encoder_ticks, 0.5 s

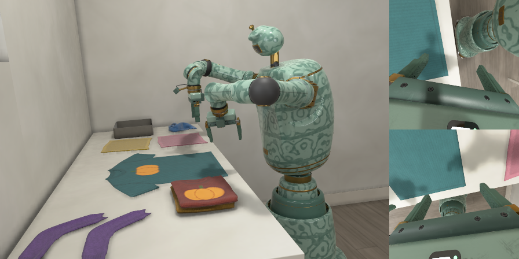R joints 125 34 -101 110 -105 104 -138, 460 -124 995, 0 -1 -100, 0 -100 1, 110. L joints 115 48 -100 126 -92 85 -61, 374 124 944, -20 -28 -94, -93 36 9, 110. Torso joints 239. Base. Camera 669 1435 1282, -12 -97 -22, -99 14 -6
3466,2433,904,3304,855,3231,474,110,3361,2597,908,3482,1002,3014,1352,110,239,0,0,2048

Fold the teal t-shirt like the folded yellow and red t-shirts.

3467,2433,904,3304,856,3232,474,110,3355,2575,920,3481,792,3173,1515,110,238,0,0,2048
